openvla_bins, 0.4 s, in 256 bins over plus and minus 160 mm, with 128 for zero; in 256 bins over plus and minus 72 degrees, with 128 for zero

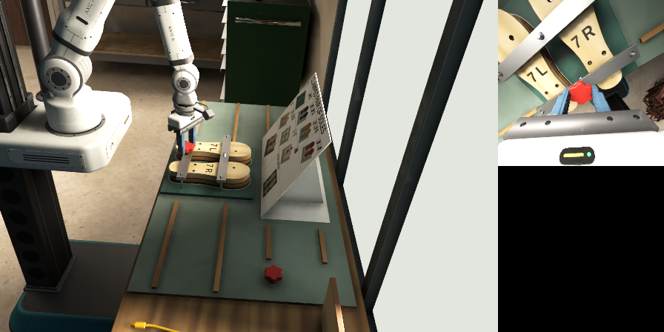R -189 -59 1314, -6 82 58, -53 46 -71, 40. Base. Camera 811, 6 -82 -57

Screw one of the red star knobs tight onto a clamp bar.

128 128 128 121 203 180 67 128 128 128
